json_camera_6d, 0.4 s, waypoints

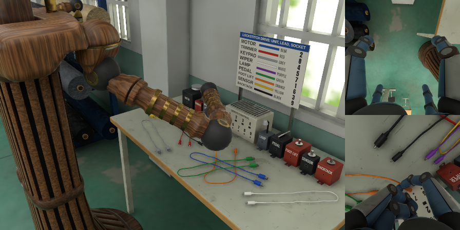R 250 91 1545, 28 72 63, 71 -60 37, 0, tips 0 33 125, 9 -2 163, 0 -30 67, -9 -2 163. L -573 -405 1880, 2 89 45, 99 4 -13, 195, tips 0 110 179, 110 0 179, 0 -110 179, -110 0 179. Base. Camera 1640, -2 -89 -45
{"right": {"position": [0.250, 0.091, 1.545], "rotation": [-0.648, -0.339, 0.682, 0.707, -0.600, 0.374], "gripper": 0.000, "thumb": [0.000, 0.033, 0.125], "index": [0.009, -0.002, 0.163], "middle": [0.000, -0.030, 0.067], "ring": [-0.009, -0.002, 0.163]}, "left": {"position": [-0.573, -0.405, 1.880], "rotation": [0.136, -0.449, 0.883, 0.990, 0.043, -0.131], "gripper": 0.195, "thumb": [0.000, 0.110, 0.179], "index": [0.110, 0.000, 0.179], "middle": [0.000, -0.110, 0.179], "ring": [-0.110, 0.000, 0.179]}, "base": [0.000, 0.000, 0.000]}

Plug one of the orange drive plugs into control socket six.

{"right": {"position": [0.277, 0.091, 1.592], "rotation": [-0.613, -0.346, 0.710, 0.733, -0.583, 0.349], "gripper": 0.000, "thumb": [0.000, 0.035, 0.122], "index": [-0.004, -0.001, 0.153], "middle": [0.000, 0.008, 0.026], "ring": [0.004, -0.001, 0.153]}, "left": {"position": [-0.572, -0.405, 1.880], "rotation": [0.136, -0.448, 0.884, 0.990, 0.041, -0.131], "gripper": 0.195, "thumb": [0.000, 0.110, 0.179], "index": [0.110, 0.000, 0.179], "middle": [0.000, -0.110, 0.179], "ring": [-0.110, 0.000, 0.179]}, "base": [0.000, 0.000, 0.001]}
